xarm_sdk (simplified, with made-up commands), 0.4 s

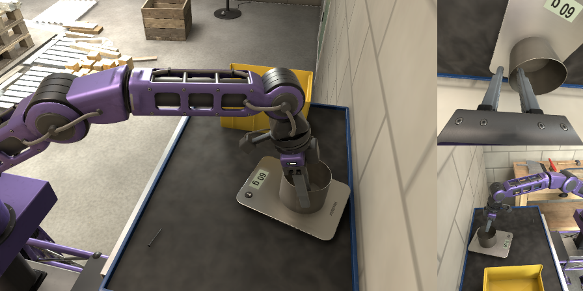R 734 163 79, 30 0 -95, 0 100 0, 27. Camera 679 -304 621, -19 71 -68, 97 24 -2
arm.set_servo_cartesian([734.1, 163.5, 78.5, -179.8, 17.6, -179.7])
arm.set_gripper_position(283)

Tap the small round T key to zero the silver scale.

arm.set_servo_cartesian([718.6, 165.4, 112.9, -179.6, 16.1, -177.1])
